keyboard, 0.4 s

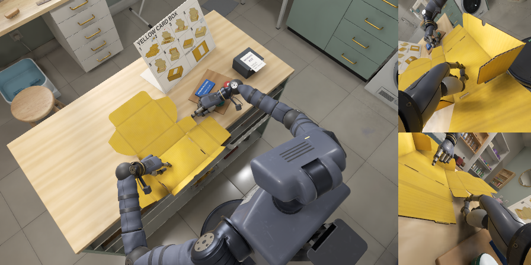R -5 1169 669, -43 89 -16, -84 -45 -31, 0, tips 33 78 94, 28 108 122, 6 40 64, -10 37 58, -22 37 54. L -199 1153 364, -1 100 0, -74 -1 -68, 0, tips 33 -78 95, 29 -110 122, 6 -40 64, -10 -38 59, -22 -37 55. Base. Camera 2025, -1 90 44, 100 1 0

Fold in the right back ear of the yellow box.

R> a1 r10 s6 q1 index 0 1 -1 L> index 0 1 0
